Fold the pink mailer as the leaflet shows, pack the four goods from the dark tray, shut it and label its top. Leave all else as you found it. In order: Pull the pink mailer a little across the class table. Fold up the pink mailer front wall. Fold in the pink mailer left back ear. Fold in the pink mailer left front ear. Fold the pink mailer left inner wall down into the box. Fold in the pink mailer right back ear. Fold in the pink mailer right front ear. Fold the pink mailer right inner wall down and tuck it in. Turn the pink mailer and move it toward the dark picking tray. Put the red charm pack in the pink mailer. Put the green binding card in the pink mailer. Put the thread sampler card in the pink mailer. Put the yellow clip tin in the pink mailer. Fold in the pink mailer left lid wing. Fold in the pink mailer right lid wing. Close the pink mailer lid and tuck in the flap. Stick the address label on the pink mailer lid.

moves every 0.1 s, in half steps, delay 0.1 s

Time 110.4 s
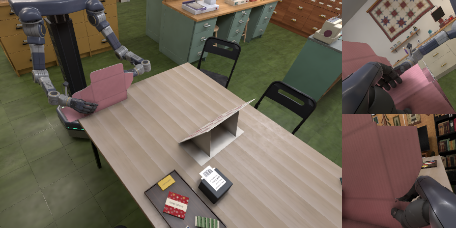C545 R406734487579548537558460429000t517541623i522555627m505551623r488546620l472549609e302731545 L434728539450575456556567549053t515487624i521419626m504420625r488419621l473417610e427719626

L492512497516500483500
L495510498516500483500r500502500l500502500e513492503
Rt495525488i496477489 L494508496517500480500t500494500i500503500m500502500r500505500l500505500e514490502
L494506496520498477500t500491500i500504500e512488496
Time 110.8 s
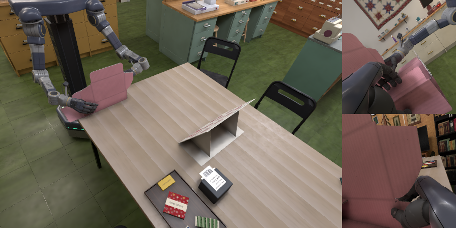C545 R406734487579548537558460429000t517541623i522555627m505551623r488546620l472549609e301731545 L433731538461586467565551555054t515488624i521419625m504418625r487419621l473418610e429717626

L495506498520500477500
L496504497517500480500i500503500m500503500r500503500l499502500
L497502499510500488500t501494499i500504500m500504500l499502500
Lt501494499r500503500l500502500
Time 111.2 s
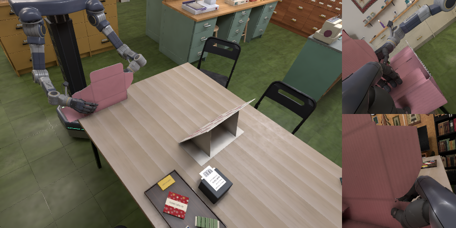C545 R406734487579548537558460429000t517541623i523554627m505551623r488546620l472549609e301731545 L433732538476595480572532562047t515483624i521422625m504420625r488424622l473422610e431714625

Lt500493499i500504500m500504500l500502500
Rr500500501 Lr500502500l500502500
Lt500493499r500502500
Lt501492499m500503499l500502500
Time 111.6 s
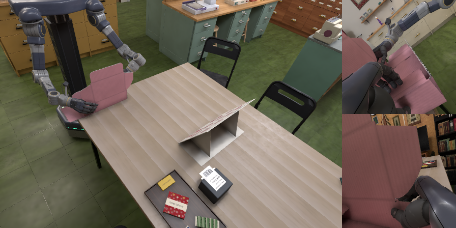C545 R406734487579548537558460429000t517541623i523554627m505551623r488546620l472549609e301731545 L433733538477595481573530562045t515483624i521424625m504422626r488427622l472425610e432714625

Rt494524488r500497499 L498500501501500497500
L497506499507500492500i500503499
L497510499513500485500
L498512501513500482500r500501500
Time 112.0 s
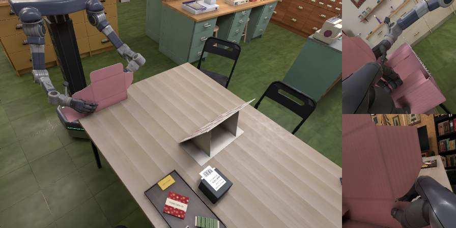C545 R406734487579548537558460429000t517541623i523554627m505551623r487546621l472549609e301731545 L433733538480596483573527563042t515482624i521424625m504423625r488427622l472427610e432714625

L498514501514500484500i500503500r500501500
L499516503515500486500t500495500i500504500m500502500r500502500l500501500
L501514502513500485500
L502510504512500487500m500502500r500502500l500502500
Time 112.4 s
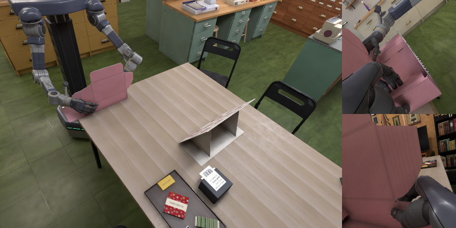C545 R406734487579548537558460429000t517541623i523554627m505551623r487545621l472549609e301731545 L434736538492599493576511564037t516478624i521427625m504425624r488428622l472427610e433712623

L502510504510500488500t499497499i500503500m500502500r500502500l500502500
L497518499i500503500m500502500l500502500
L493524495t500496499m500502500r500501500l500502500
Rt493524489i496476489 L494524496t501495500
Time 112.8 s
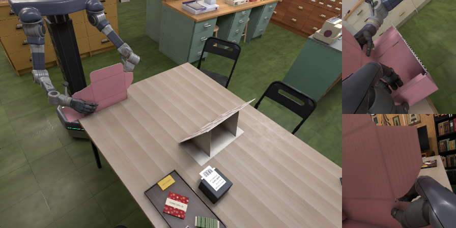C545 R406734487579548537558460429000t517541623i523554627m505551623r487545621l472549609e301731545 L434738539500600499576501565032t515475623i521429625m504427624r488430621l473429610e434711622

L496522502t501492499i500502500m500501500
L500516504t501490499i500503500m500502500
L502508504t501489498i500504500l500501500
L504504504t501488498i500505499m500503500r500501500l500502500
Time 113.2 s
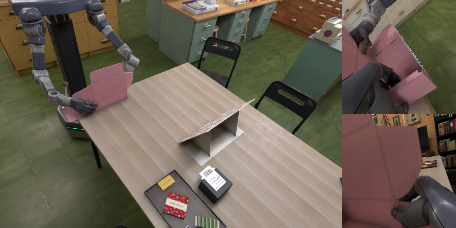C545 R406734488579548537558460429000t517541624i521554627m505551623r487545621l472549609e301731545 L434742539500600499576500565030t515475624i521430625m504429624r488431621l473430610e433712622

L504502504t501488498i500506499m500503500
L502502504t501489497i499507498m500504499r500502500l500502500
L502500504t501489497i499508498m500504499l500502500
L502498504t501488497i499508498m500504499r500502500l500502500
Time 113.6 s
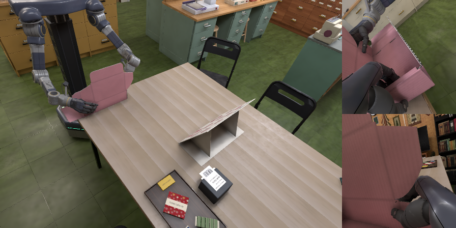C545 R406734488579548537558460429000t517541624i521554627m505551623r487545621l472549609e302731545 L435742539500600500576500565023t515470623i521432625m504431625r488432621l473432610e433712623

Rt492524488i498475488r501498498 L501494502t502487496i500509498
L501490502t502486496i500510498m500505499r500503499
L501488502t502485496i500511498m500506499l500501500
Lt502484495i500512497r500503499
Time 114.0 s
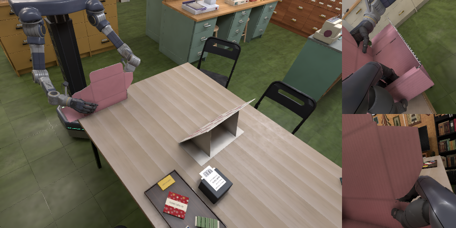C545 R406734487579548537558460429000t516541624i520554626m505551623r488546620l472549609e301731545 L435741540500600500576500565021t515468623i521433625m504432625r487433622l473434610e433712623

L499496503t502483495i499513497m500507498l500502500
Lt502482494i499513496m500507498l500502500
Lt502481493i499514496m500507498r500502500l500502500
Lt503480493i500514496m500507498l500502500
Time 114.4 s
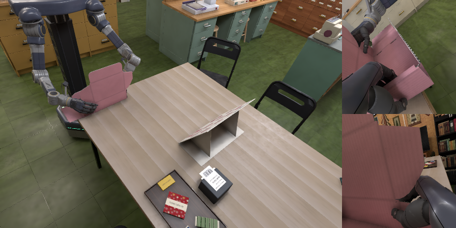C545 R406734487579548537558460429000t516541624i520554626m505551623r488546620l472549609e301731545 L435741540500600500576500565016t515466623i521435625m504435625r487435621l473436610e433712623

Lt503479492m500507498r500502500
Lt503478492i499513496r500502500l500502500
Lt503477491i499513496m500506498r500502500l500502500
L497492499500500500500t503477490i499514495m500506498r500502500l500502500
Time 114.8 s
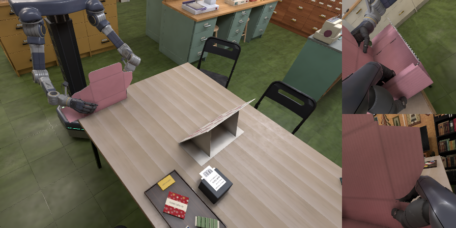C545 R406734487579548537558460429000t516541624i520554626m505551623r488546620l472549609e301731545 L436741540500600500576500565009t516463623i521440624m504439624r487437621l473438610e433712623

L496488497t503477490i500513495m500506498r500502499l500503500
L496486497i499513495r500502499
Rt492523489r501497499 L496484497t502477490i499513495m500505498r500502500
R504508507498498501500 Li499514495m501506498l500502500
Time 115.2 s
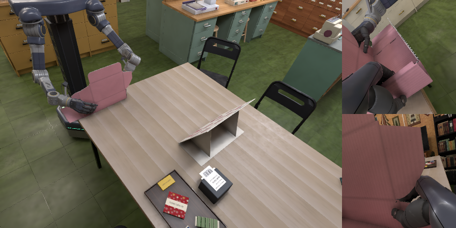C545 R406734487580548537557460429000t516541624i520554626m505551623r488546620l472549609e301731545 L436739540500600500576500565004t516461622i521442624m504441624r487439620l473441610e434711623

Lt502476489
Lr500502500l500503499
hold
Lt501481492i500510496m500504498l500502499
L497494499t500493498i500503499m500501500r500500499l501500500
Lt500501500i500499500m500499500r500498500l500499501
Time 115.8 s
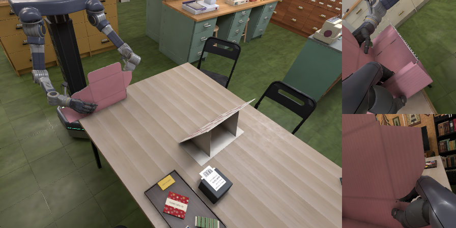C545 R406734487580547538558460429000t516541624i520554626m505551623r488546621l472549609e302731544 L436739540500600500576500565004t516461623i521442625m505442624r487441621l472442609e434711622

Lt500502500i500498500m500498500r500497500l500497500
Lt500502499i500496500m500496500r500495501l500496500
Lt500502499i500495500m500495500r500495500l500495500
Lt500506500i500495500m500495500r500496500l500492500
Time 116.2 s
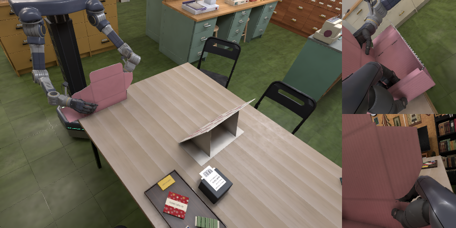C545 R406734487579548538558459429000t516541624i520554626m505551623r488546621l472549609e302731544 L435738540500600500576500565011t515466623i521439625m505439624r487437621l473439610e434711622

Lt500508501i500496501m500496501r500497500l500493500
L498496501t500506501r500498501
L499474503e511486499
L500448504i500499500m499499500e518478496
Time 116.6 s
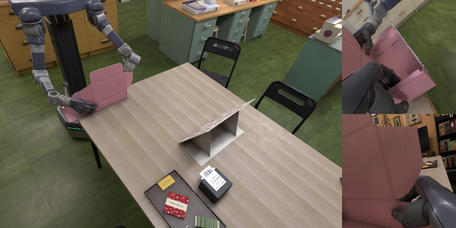C545 R406734487579548538558459429000t516541624i520554626m505551623r488546621l472549609e302731544 L435737540500600500576500565023t515473624i521434626m505434625r487433621l473431610e434711622

L503434505e518474491
L505436506e517474489
L509460509e512482496
L513488513e507492505
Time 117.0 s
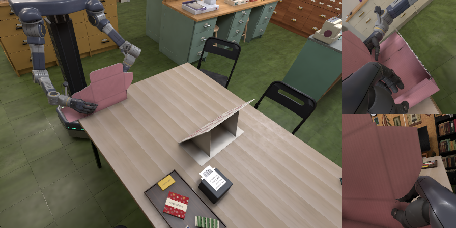C545 R406734487579548538558459429000t516541624i520554626m505551623r488546621l472549609e302731544 L436724541500600500576500565024t515473624i521434625m504433625r487433622l473431610e438705621

L510508511
L502518504
L500522500
L500522500
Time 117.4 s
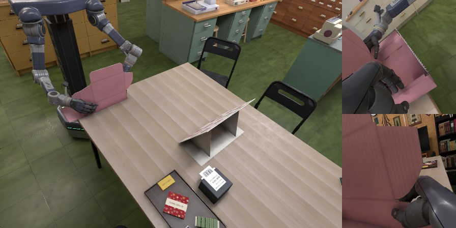C545 R406734487579548538558459429000t516541624i520554626m505551623r488546621l472549609e302731545 L438726542500600500576500565025t515473624i521433625m504433625r487433622l473431610e438705622

L501522502
L502518504
Li500502499m501502500
L502504504
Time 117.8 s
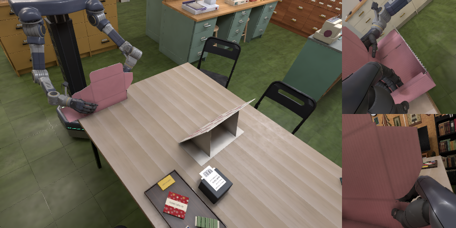C545 R406734487579548538558459429000t516541624i520554626m505551623r488546621l472549609e302731544 L438729542499600500576501565026t515473624i521432626m504432625r487432622l473431610e437707623

Li500503500
Li500503500m500503500
hold
Li500503499
R500506504t496517493i499480492m500497499 Li500504499m500503499r501502499
R500502504t498506498i500493498m500499500r500499500
R500500504t500499500i500501500m500501500r500501500l500501500
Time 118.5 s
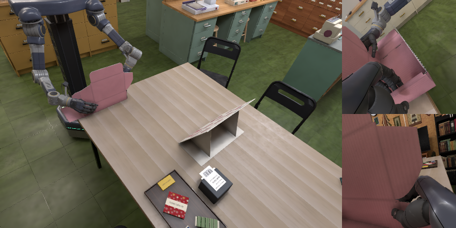C545 R406734487579548538558459429000t516540624i521554627m505551623r488545621l472549609e302731545 L438729542500600500576501565025t515473624i521433625m504433626r487433622l473431610e437707623

Rt499498500i499504501m500503500r500503500l500503500 Lm500502499
Rt499497500i499503500m500504500l500504500 Lr499500500
R500498500t499496500i499504500m500504500r500505500l500505500 Lr499499501
Rt499489500i500511499m500511501r500519502l500514500 Lm499500500
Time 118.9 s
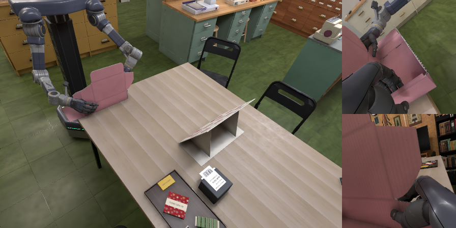C545 R407734488579548538558460430003t516537624i520558627m505553623r488548621l472552609e302731545 L438730542500600500576500565023t515473624i521435625m504435625r488434621l473431610e437707623

Rt499491500i501512499m500511501r500517501 Lt500499500i500500501m500499500
Ri501507499r500512500l500508500 Li500499500
Ri501501499m499504501r500505499l500506500 Li500499500m500499500
Li500499500
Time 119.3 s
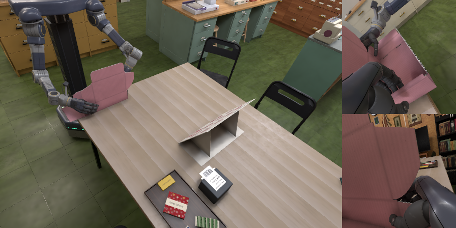C545 R407734488579548538558459430024t515528624i521568626m505565624r488565622l472565609e302731545 L438730543500600500576500565023t515473624i521435626m504435625r487433622l473431610e437707623

Rl500504500 Li500499500
R496498502t500497500i500502500m500503500r500504500l500505500 Li500499500
R487498493 L498498501
R474496479t500496500i500503500m500504500r500504500l500504500
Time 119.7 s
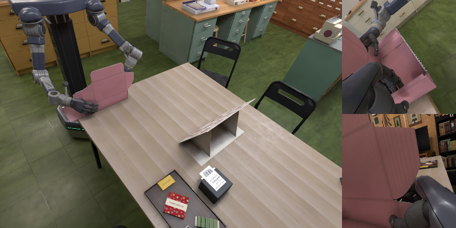C545 R407734488579548538558459430025t515527624i521567626m504567625r488567621l472569609e302731545 L438730542500600500576500565023t515472624i521434625m504434625r487433622l473431610e437707623

R457492459506500504500t500489500i500511500m500511500r500510500l500510500e485486470
R444490441512500510500t500488500i500512500m500512500r500512500l500512500 L498496501
R436492434513498513500t500490500m500510500 L498476501
R438496435513498512500 L496456496t500505500i500495500m500495500r500495500l500495500
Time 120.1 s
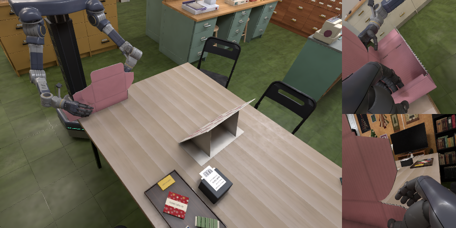C545 R398733479578549540559465428045t515517624i521577626m504577625r488578621l472580610e299728540 L438729542500600500576500565023t515472624i521434625m504434625r487433622l473431610e437707623

R451502433513500512500 L477458471500494500500t500513500i500487500m500486500r500487500l500488500
R472506431513500513500 L455472446500490500500r500490500l500488500
R505508430513498513500 L446490437500488500500r500492499
R536506437513498512500 L448508445500488500500
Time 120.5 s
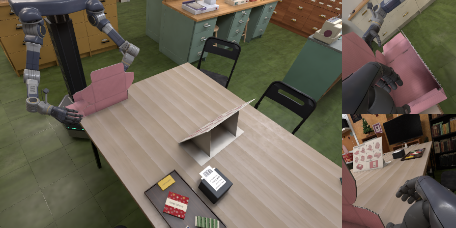C545 R387734464572552546563478425054t515512624i521581626m504581625r488582621l472584609e298720527 L433721536500600500574500568044t515482624i521423625m504423625r487423622l473421610e437703617

R554508473513500512500 L459536462500490500500
R562512512513502512500 L472562480498488501500
R564516542513500512500e524496499 L485578492497488499500e481536516
R560514553513500512500 L495580498497490499500
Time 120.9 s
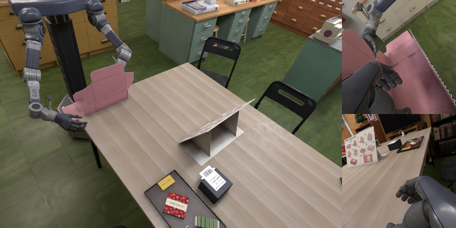C545 R397736457567552552565492424054t515512624i521581626m504581625r488582621l472584609e308710517 L424729526499600501567500574050t515485624i521421625m504420625r487420621l473418610e432707613

R537508538 L499564503500494500500
L499546503500498500500
R499498503 L498534501
L499528503
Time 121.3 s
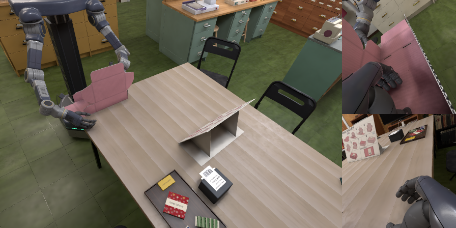C545 R406739464564553555565500424054t515512624i521581626m504581625r488582621l472584609e310711518 L423744526500600500563500577050t515485624i521421625m504420625r487420621l473418610e429713617

L500524504
Lm500500501
Lt500499501i500499501
Li500498501
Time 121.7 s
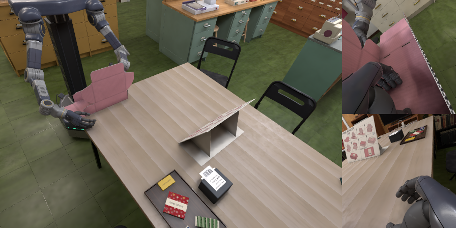C545 R405738465565553555565500424054t515512624i521581626m504581625r488582621l472584609e310711518 L423745526500600499563501577050t515486624i521422625m504420625r487420621l473418610e429713617

hold
hold
R502500499 Lm501500501
Li499497500
R503500501 Lt499498500
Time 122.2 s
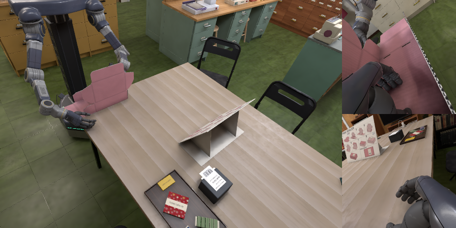C545 R406739464565553555565500424054t515512624i521581626m504581625r488582621l472584609e310711518 L423744526500600499563501577050t516486624i521422625m504421625r487420621l473418610e429713617

Li499496500
L500524504
hold
R493500508 Lt498498501
R477502521501502502500 Lt498497501m499500500
R466504530 Lt497497501
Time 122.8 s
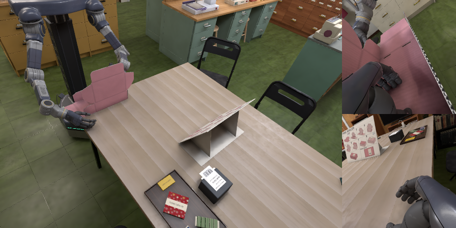C545 R405738465565553555565500424054t515512624i521581626m504581625r488582621l472584609e309711519 L423744525500600499563501577051t516487624i520420625m505421625r487420621l473418610e429713617

R467502537 Li501500500m499499500
R473502540500500500500
R480504546 Lt497497500
R491500549 Li501501500
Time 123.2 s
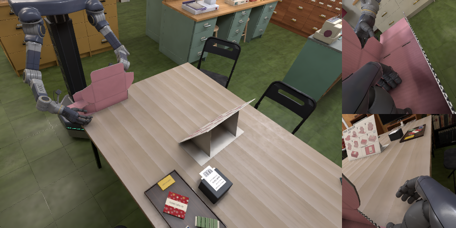C545 R398739472565553554564500423053t515513624i521581626m504581625r488582621l472584609e301719526 L423744525501600500563500577051t516486625i521419625m504421625r487420621l473418610e429713616

R502494548501500497500 Lt497497499
R513492545503500496500t500497500e490514521 Li501502500
R522490538504498496500
R525490532504498496500t501503500i500499500r500497500l500497500 Li501502501
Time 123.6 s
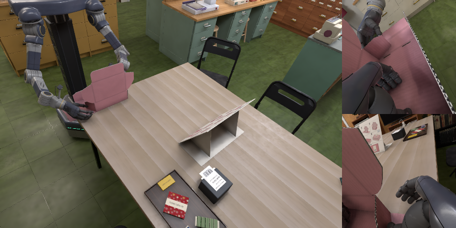C545 R398738483566552554564500423053t514513624i521581626m504581625r488582621l472584609e297724533 L423744525500600500563500578051t516487625i521419625m504421625r487420621l473418610e429713616

R527494527506500495500t502509500i500496500m500498500 Lt496496500i501503501
R526498521506500495500t502515499i500494500m500497500r500494500l500495500 Lt496495500
R525500514505500493500t502520497i500490499m500495499 Lm500499501
R522500509505500493500t502517497i500491499m500494499r500494500l500495500 Li501503500
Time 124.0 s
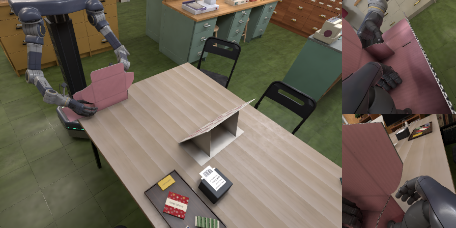C545 R403737489567547557564500424045t515519624i521578626m504580625r488579621l472580609e299726535 L423744525500600499563501578052t516487624i521419626m504420625r487420621l473418610e429713617

R520500508504500496500t502516496i500490498m500492499l500495500 Li501504500m501500500
R519500506t501505499i500497499m500496500r500495500l500494500
R516500505t500497501i500499500m500497500r500494500l500494500
R516500505t500496502m500498501r500494500l500495500 Lt495494500
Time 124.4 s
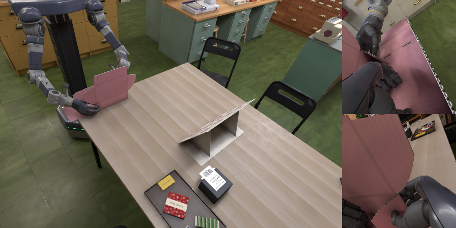C545 R408736491569543559565500424019t516536621i521568624m504572624r488573621l472574609e301726535 L423744525500600499563501578052t516487625i521420626m504421625r487420621l473418610e429713617

R515500504t500496502 Lt495494499i500504499
R512500501t500499501l500498500 Li500505499m499500500
R509500500t500501500i500499500m500498500r500498500l500498500 Lt495494499
R509500500t500503500i500498500l500498500
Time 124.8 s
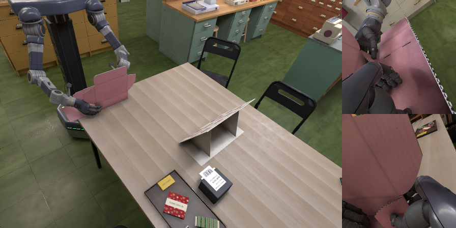C545 R411736491569543558565500424024t515531623i521568624m504570625r488567621l472569610e302725534 L423744526500600500563500578051t515487624i521420625m504420625r487420621l473418610e429713616

R509500500l500498500 Lt496493500
R506502499m500499500r499498500
Rt501504499i500498500m500498500l501498500
Rt501505499i500497500m500497500r500498500 Li500502500
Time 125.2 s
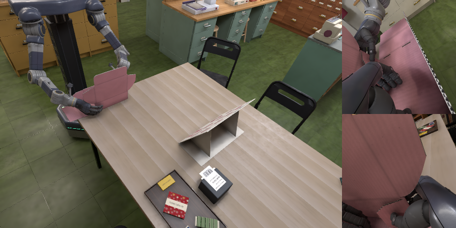C545 R412736491569543558565500424020t515532623i521566624m504569625r488565621l472567610e303725534 L423744526500600500563500578050t515487624i521422625m504420625r487420621l473418610e429713616

Rt501506498i500497499m500497499l500498500 Lt496493499
Rt501507498i500496499r500498500l500498500
Rt501508498i500496499m500498499 Li500501501m501501501
Rt501507498m500498500 Lt496492500
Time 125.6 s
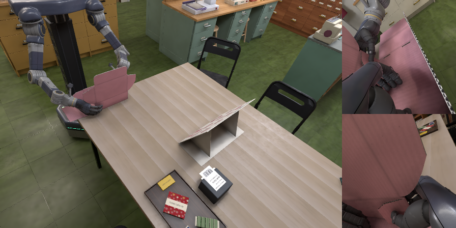C545 R412736491569543558565500424013t516536622i521562624m504565624r488563621l472565610e303725534 L423744526500600500563500577050t515486624i521422625m504420625r487420621l473418610e429713616

Rt501507498i500498500m500498500l500499500
Rt501508498i500497500m500498500r500499500l500499500 Li499500500
Rt501509497m500498499r500498500l500498500
Rt501511496i499496499m500497499
R502500499t501512496i499495499m500497500r500498500l500498500 Lt497494499i500499500
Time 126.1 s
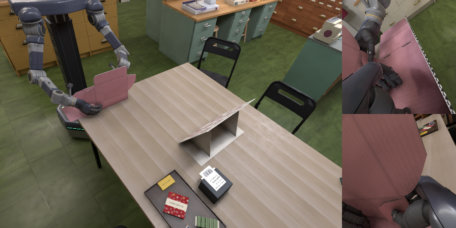C545 R412736491569543558565500424007t516539622i521559624m504563624r487561621l472563610e303725534 L423744526500600499563501578048t514485625i521422626m504420626r487420621l473418610e429713617

Rt501513495i500494498m500497500
Rt502513495 Lt498495499
Rt502514495i500493498m500498500r500498500l500498500
Lt498495500i500498500
Ri499492498m500498500 Lm500502500
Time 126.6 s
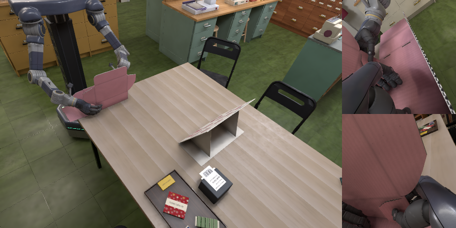C545 R412736491569543558565500424003t516540622i521559624m504559624r487558621l472560610e303725534 L423744526500600499563501578049t514485624i521422625m504420625r487420621l473418610e429713617

Rt501515494i499491497r500499500l500499500
Rt501511496i500493498 Li500498500
Rt500504499i500498499m500500499
Rt500499500i500501500m500501500r500501500l500501500 Lt498496500i500497500
Rt500499500i500502500m500502500r500502500l500502500
